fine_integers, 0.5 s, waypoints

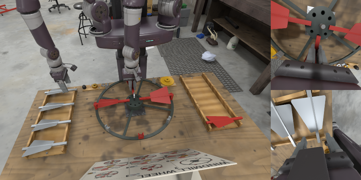R 199 -428 83, 0 1 -100, -100 1 0, 68. L 292 -51 97, 1 -1 -100, 0 -100 1, 11. Base. Camera 876 -111 672, -70 9 -71, 15 99 -2
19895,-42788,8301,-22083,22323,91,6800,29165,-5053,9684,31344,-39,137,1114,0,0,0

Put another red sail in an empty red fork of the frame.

19908,-42777,8283,-22089,22329,79,6800,29122,-5035,7869,31354,-175,125,0,4,3,0
